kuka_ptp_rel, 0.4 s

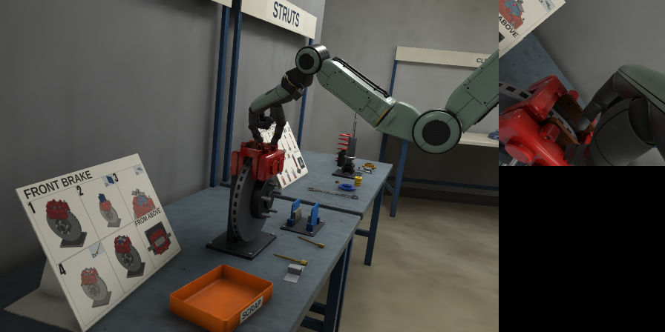R joints -20 28 92 -13 -82 -14, 717 183 1055, 12 -32 -94, 91 42 -2, 10, tips 20 36 148, 21 77 150, 8 53 88, -14 48 79. Torso joints 769. Base. Camera -88 1060 1241, 69 -69 -22, -69 -71 9

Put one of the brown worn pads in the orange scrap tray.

PTP_REL {A1 -0.01, A2 -0.84, A3 -1.32, A4 -0.12, A5 2.33, A6 0.58}
GRIP(7.1)
SET_thumb({thumb_x -0.1, thumb_y 2.2, thumb_z -0.8})
SET_index({index_x -0.4, index_y -2.3, index_z -0.8})
SET_middle({middle_x 0.1, middle_y -0.7, middle_z -0.7})
SET_ring({ring_x 0.5, ring_y 0.5, ring_z -1.1})
